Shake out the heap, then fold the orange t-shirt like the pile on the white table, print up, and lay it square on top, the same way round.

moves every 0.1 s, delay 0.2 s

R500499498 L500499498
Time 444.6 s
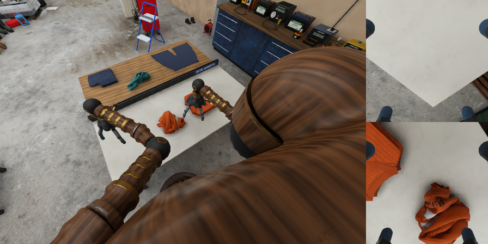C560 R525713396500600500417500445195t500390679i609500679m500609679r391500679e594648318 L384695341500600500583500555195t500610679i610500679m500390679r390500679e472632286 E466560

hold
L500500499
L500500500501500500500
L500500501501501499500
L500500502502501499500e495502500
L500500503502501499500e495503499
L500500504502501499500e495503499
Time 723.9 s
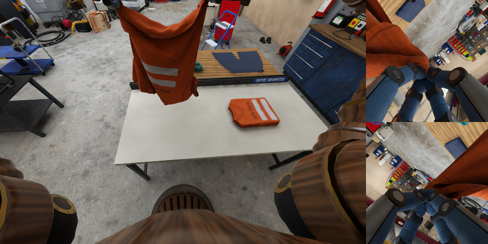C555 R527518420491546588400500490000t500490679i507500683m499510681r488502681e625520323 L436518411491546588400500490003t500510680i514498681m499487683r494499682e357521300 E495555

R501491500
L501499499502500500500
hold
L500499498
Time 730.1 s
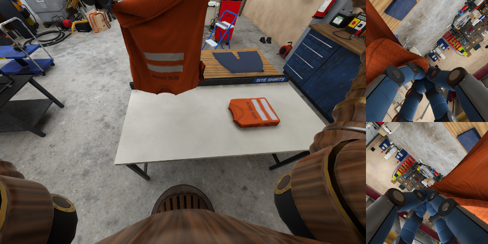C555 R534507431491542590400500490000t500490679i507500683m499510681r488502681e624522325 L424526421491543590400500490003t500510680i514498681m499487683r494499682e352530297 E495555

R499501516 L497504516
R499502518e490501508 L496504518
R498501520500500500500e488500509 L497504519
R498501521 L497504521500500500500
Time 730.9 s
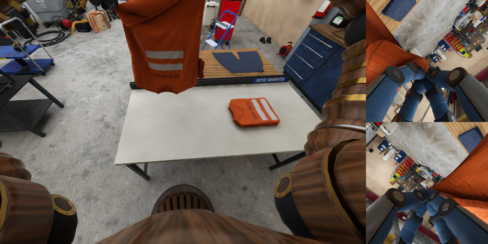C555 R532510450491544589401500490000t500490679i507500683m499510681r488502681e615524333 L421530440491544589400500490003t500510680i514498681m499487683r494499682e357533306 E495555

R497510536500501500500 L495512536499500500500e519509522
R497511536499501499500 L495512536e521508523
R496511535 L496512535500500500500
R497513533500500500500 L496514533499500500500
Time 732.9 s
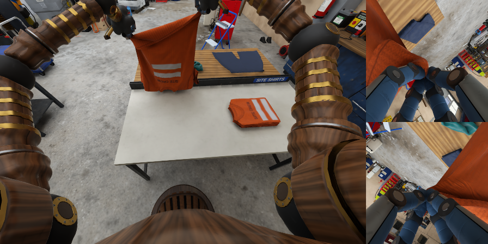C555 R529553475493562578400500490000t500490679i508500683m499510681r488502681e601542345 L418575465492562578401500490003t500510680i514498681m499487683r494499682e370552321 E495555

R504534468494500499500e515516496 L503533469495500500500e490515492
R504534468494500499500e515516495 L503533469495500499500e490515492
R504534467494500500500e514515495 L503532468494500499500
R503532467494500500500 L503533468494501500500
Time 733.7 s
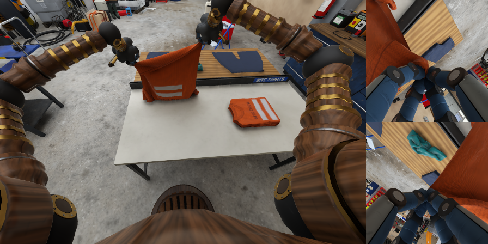C555 R532582448493573568401500490000t500490679i508500683m499510681r488502681e618554338 L420604439493573568400500490003t500510680i514498681m499487683r494499682e358564311 E495555

R503532466492500499500 L503532468492500499500
R504535464492500499500e509515494 L503534467492500500500
R504532464492500499500e510512494 L503532467492500500500
R504533462492500500500e508514494 L504533465492500499500
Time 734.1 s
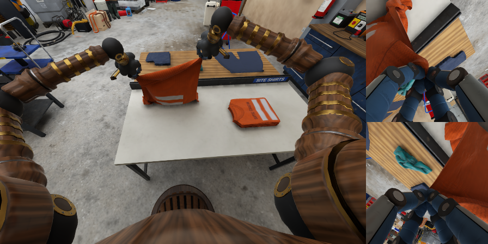C555 R533597434494580560400500490000t500490679i508500683m499510681r488502681e624560334 L421619425494580560400500490003t500510680i514498680m499487683r494499682e354569307 E495555

R505533461492500499500 L504533464492500499500
R505534460492500499500 L504534464492500499500e496514492
R504533460492500499500 L503532465492500500500e496512492
R504532460492500499500 L504531464492500500500e496513492
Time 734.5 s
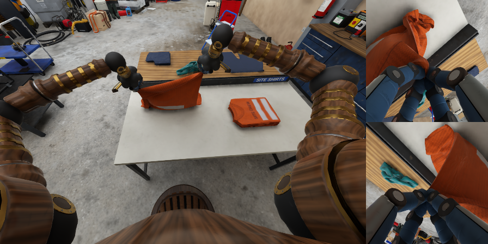C555 R535613417495586551400500490000t500490679i508500683m499510681r488502681e629566330 L423634410495586550401500490003t500510680i514498680m499487683r494499682e350576302 E495555

R505531460491500499500 L504529464492500499500e496512492
R504529461492500499500 L503527465492500499500
R504527462492500499500 L503525466492500499500
R504525463492500499500 L503523467493500499500
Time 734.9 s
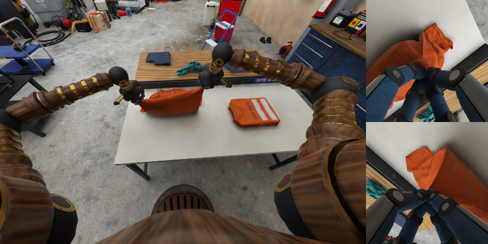C555 R537627400496591541400500490000t500490679i508500683m499510681r488502681e634573326 L424648394496591540401500490003t500510680i514498680m499487683r494499682e348582297 E495555

R504523463493500499500 L504521469493500500500
R504522464493500499500e505511493 L504520469493500500500
R504521465493500500500e504509493 L503518469494500499500
R504521465494500500500 L503517469494500499500
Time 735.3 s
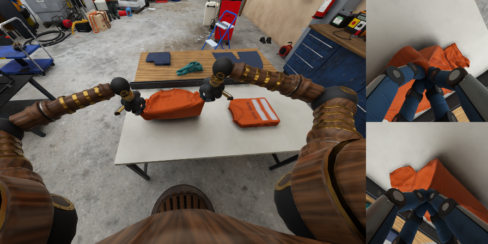C555 R538638383497595531400500490000t500490679i508500683m499510681r488502681e637579322 L426658380497595531401500490003t500510680i514498680m499487683r494499682e346587293 E495555

R503520464494500499500 L503516470494500500500
R504518465494500499500 L503516470494501500500e499506495
R504518465494500499500 L502515471494500499500e499504495
R503517465494500499500 L503514471493500499500
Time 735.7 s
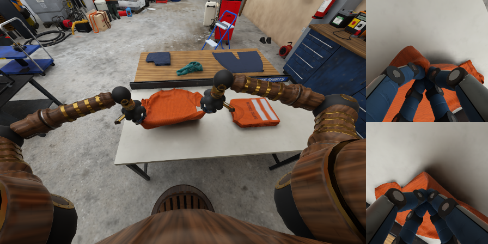C555 R540647368498597523400500490000t500490679i508500683m499510681r488502681e640585317 L427666367497597523400500490003t500510680i514498680m499487683r494499682e345591289 E495555

R504516465493500499500 L503512472493500499500
R504515466493500499500 L503511472494500500500
R504514466494500499500e504507493 L503510472494500500500
R504512468494500499500 L502508474494500500500
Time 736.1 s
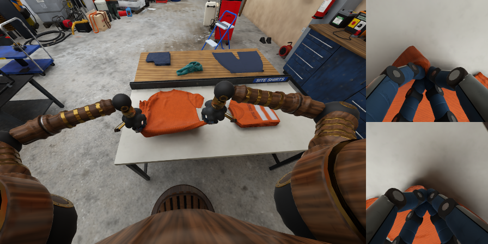C555 R541655353499599514400500490000t500490679i508500683m499510681r488502681e642590313 L428672355498599514401500490003t500510680i514498680m499487683r494499682e344593286 E495555

R502507480 L502504484
hold
L500500499
hold
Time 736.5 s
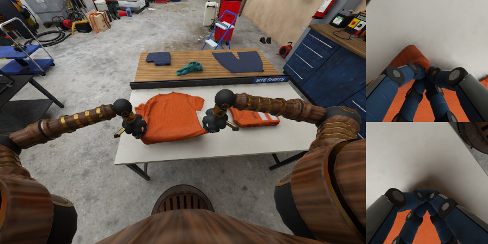C555 R542658344499600509400500490000t500490679i508500683m499510681r488502681e643591311 L429674348499600509401499490003t500510680i514498680m499487683r494499682e343595284 E495555

hold
hold
L500499499
hold
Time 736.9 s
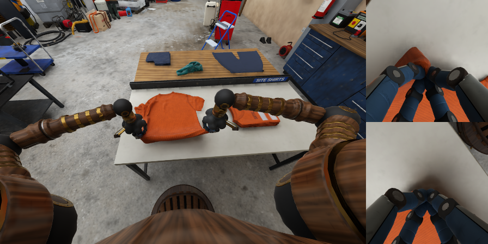C555 R542658344499600509400500490000t500490679i508500683m499510681r488502681e643591311 L429674347498600509401499490003t500510680i514498680m499487683r494499682e343595284 E495555

R500499500
hold
hold
hold
hold
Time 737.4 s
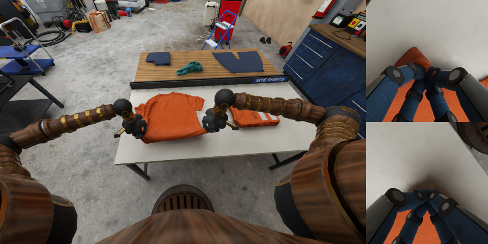C555 R542658345499600509400500490000t500490679i508500683m499510681r488502681e643591311 L429674348498600509401499490003t500510680i514498680m499487683r494499682e343595284 E495555

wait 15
R500505499499500500500 L500504504499500499500
R500512500 L500510508
R500515501498500500500 L500512509498500500500
R500515501 L500512508
R500514501499500500500 L500513507499501500500
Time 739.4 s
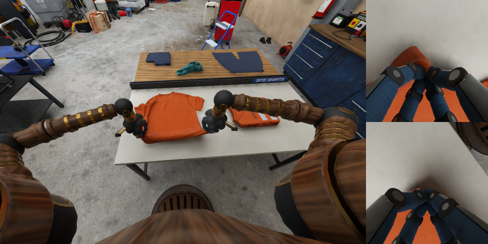C555 R542663345499600507400500490000t500490679i508500683m499510681r488502681e643593311 L429678351499600507401500490003t500510680i514498680m499487683r494499682e345596286 E495555

R500514501499500500500 L500514506499501500500
R500515501499500500500 L499514506499500500500
R500515501498500500500 L499514507499500500500m501550457
R500515501 L500515507498500500500e506505507
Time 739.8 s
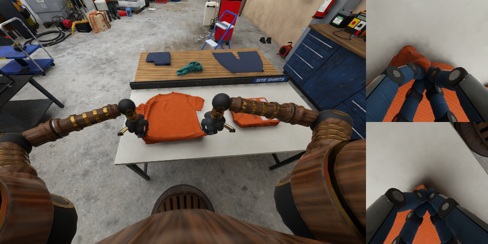C555 R542669346499600505400500490000t500490679i508500683m499510681r488502681e642597310 L429685354499600505400500491003t500510680i514498680m499487683r494499682e347599288 E495555

R499516501499500500500 L500516506e507505507
R499516501499500500500 L499517505499500500500e506507505
R499516501498500499500 L499517504499500499500e506508504
R499516501 L500518505498500499500
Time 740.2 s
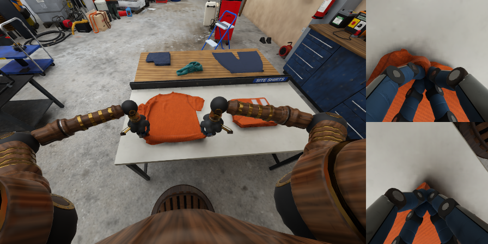C555 R542677347500600502400500490000t500490679i508500683m499510681r488502681e640600310 L428692357499600502400499491003t500510680i514498680m499487683r494499682e349602290 E495555

R499515501499500500500 L500517504
R499510500 L500511502
hold
hold
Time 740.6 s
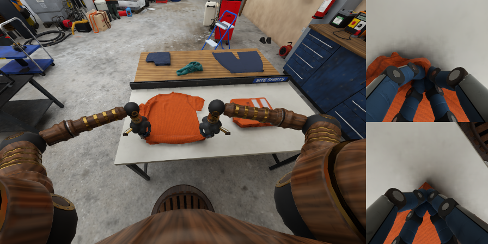C555 R541683347500600500400500490000t500490679i508500683m499510681r488502681e639603311 L428699359500600500400500490003t500510680i514498680m499487683r494499682e352605291 E495555

hold
hold
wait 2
R500502502 L500500506
R500505506 L499501513
